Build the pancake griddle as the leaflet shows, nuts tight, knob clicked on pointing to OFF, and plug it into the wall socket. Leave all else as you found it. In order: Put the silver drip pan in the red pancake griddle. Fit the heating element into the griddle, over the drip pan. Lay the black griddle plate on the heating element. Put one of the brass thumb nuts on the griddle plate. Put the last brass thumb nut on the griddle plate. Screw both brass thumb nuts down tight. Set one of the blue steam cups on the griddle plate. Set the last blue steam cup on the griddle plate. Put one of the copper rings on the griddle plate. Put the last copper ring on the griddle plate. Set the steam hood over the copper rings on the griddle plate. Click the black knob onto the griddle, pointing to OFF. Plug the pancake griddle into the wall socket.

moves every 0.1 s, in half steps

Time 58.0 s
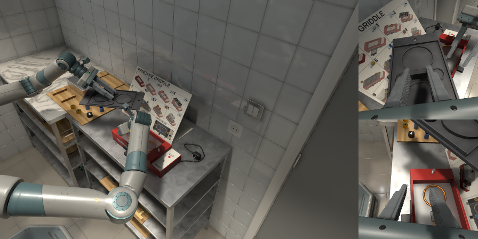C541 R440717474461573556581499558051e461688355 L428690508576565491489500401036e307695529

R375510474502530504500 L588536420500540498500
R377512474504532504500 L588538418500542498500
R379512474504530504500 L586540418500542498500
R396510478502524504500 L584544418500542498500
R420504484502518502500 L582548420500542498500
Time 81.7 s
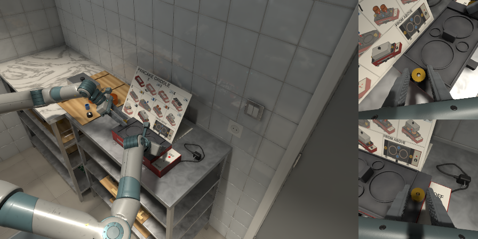C541 R488726457533570563589500454040e459691331 L440726500562578502504500400040e321704519

hold
hold
R496496500498500500500 L496498500500500502500
R496498500492500504500 L496498500500500508500
R496498502484500508500 L498500500498498518500
R498496502476500512500 L500498500499498528500
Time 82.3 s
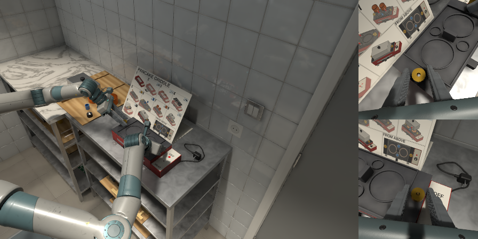C541 R488726457531573560589500454040e460690333 L440726500559581502504500400040e323703519

R498496502468500517500 L502496500497498538500
R496494500462500519500 L498496500499500544500
R496496500458500521500 L494496498499500546500
R494496498458500521500 L490496498499500546500
R494496496458500521500 L486498498499500544500
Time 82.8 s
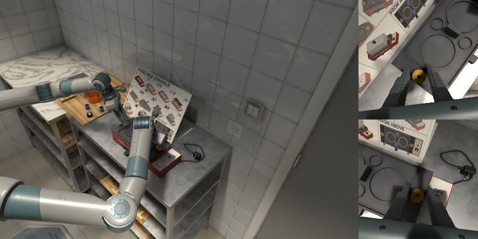C541 R488726457520590539589500454040e462684349 L440726500532595501505500400040e338689512

R492498494460500521500 L486500498499500544500
R492500492460500521500 L486500498499500544500
R492502490460500519500 L488500498499500538500
R492502490460500519500 L490498498499500528500
R492498492466500515500 L490498500500500516500
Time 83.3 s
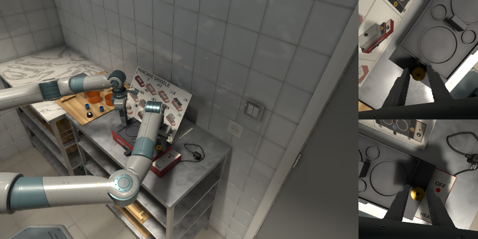C541 R487726456507599515589501454040e462678367 L438727500505600500505499400040e352677501

R492498494474500513500
R494496496484500506500
L496498498
hold
hold
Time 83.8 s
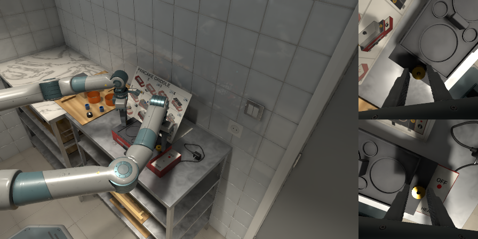C541 R487726455500600500589500454040e460675376 L438727500500600500505500400040e354676499

hold
hold
R496500500 L494498500
R496500498500496500500 L494498500500496500500
R498500498500474500500 L494498498500474500500
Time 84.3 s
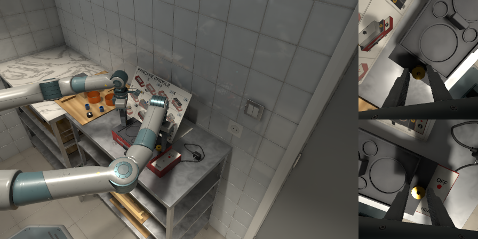C541 R487727455500600500589500455040e460676375 L437727500500600500506500400040e353676499

R498498498500446500500 L496498498500446500500
R498496500500412500500 L496498498500412500500
R496496500500388500500 L496498500500388500500
R496498500500374498500 L496498500500374500500
R496498500500368498500 L496498500500368500500e506516486
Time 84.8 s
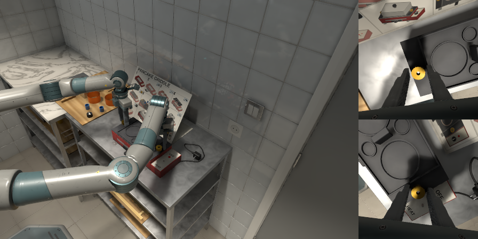C541 R487727455500600500597500523040e460674375 L437727500500600500568500427040e354678499

R496496500500366500500 L496498498500366500500
R496496500500364500500 L496498498502370500500
R498498500500364500500 L496498498502384500500e504498494
R496498498500368500500 L496498500502404500500e502480502
R496498498500382500500 L496496500500438500500
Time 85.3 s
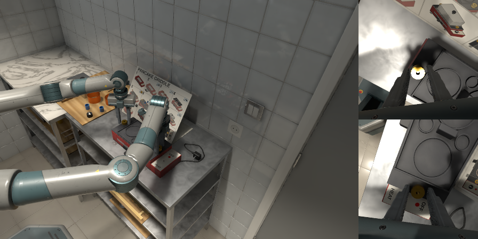C541 R487727455500600500537500593040e461673375 L438727500500600500600500502040e354679498

R496496498500408500482 L496496500500472500482
R498496500500466500500 L496498500500516500500
R498496500500526500500 L496498500500554500500
R498496500500582500500 L498498500500594500500
R498498500500612500500 L498498500498616500500
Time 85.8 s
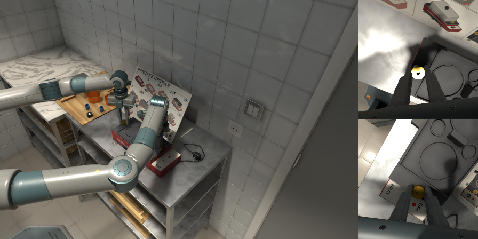C541 R487727455500600500536500593029e461672375 L437727500500600500597500476027e354677499

R498498500500604500493 L498498500498606498500
R498498500500582500500 L498498500498582500500
R498496500500560500500 L498498500500560500500
R498496500500552500500 L498498500500552498500
R498496500500548500500 L498498500500548498500
